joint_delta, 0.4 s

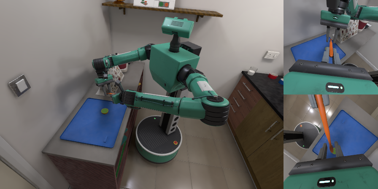R joints 72 26 -58 100 -93 100 153, 567 -43 291, -6 31 -95, 99 13 -2, 26. L joints -66 131 62 113 152 -26 -61, 554 60 345, 11 -86 -49, -99 -12 1, 11. Torso joints 659. Base. Camera 783 695 900, -44 -64 -63, -85 52 7

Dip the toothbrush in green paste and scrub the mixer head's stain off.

R491520500506498499487500 L500500500500500500500489 B500500500
